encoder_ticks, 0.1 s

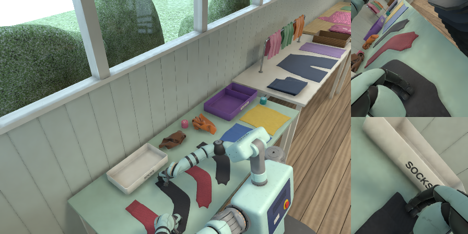R joints 96 12 -78 65 72 -90 109, 607 99 14, 0 0 -100, 100 -4 0, 39, tips 12 13 104, 18 65 105, 4 65 105. L joints 50 105 -62 135 120 -33 -36, 354 264 13, 0 -1 -100, -31 95 -1, 39, tips 13 -13 104, 18 -65 105, 4 -65 105. Torso joints 159. Base. Camera -176 783 1267, 56 -58 -59, -75 -66 -5
3142,2186,1165,2790,2872,1025,3287,39,12,13,104,18,65,105,4,65,105,2614,3243,1346,3584,3410,1668,1636,39,13,-13,104,18,-65,105,4,-65,105,159,0,0,2048

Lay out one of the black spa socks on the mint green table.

3141,2186,1165,2791,2871,1025,3288,14,14,34,100,18,52,103,4,58,104,2613,3241,1345,3582,3409,1668,1634,20,14,-30,101,18,-55,104,4,-60,104,159,0,0,2048
